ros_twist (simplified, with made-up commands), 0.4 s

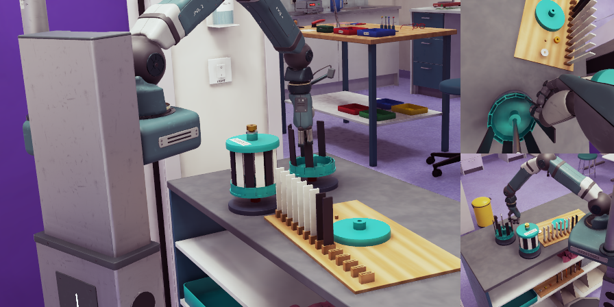R 663 8 160, 53 29 -80, -70 -38 -60, 0, tips 18 50 120, 22 57 97, 4 60 103. Base. Camera -900 -1119 628, 71 65 -25, 66 -75 -6

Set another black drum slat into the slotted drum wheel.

twist: {linear: {x: -0.001, y: 0.004, z: 0.002}, angular: {x: 0.00, y: 0.00, z: -0.09}}
gripper: {position: 0.000}
thumb: {thumb_x: 0.000, thumb_y: 0.000, thumb_z: 0.000}
index: {index_x: 0.000, index_y: 0.000, index_z: 0.000}
middle: {middle_x: 0.000, middle_y: 0.000, middle_z: 0.000}
cmd_vel: {linear: {x: 0.000, y: 0.000}, angular: {z: 0.000}}
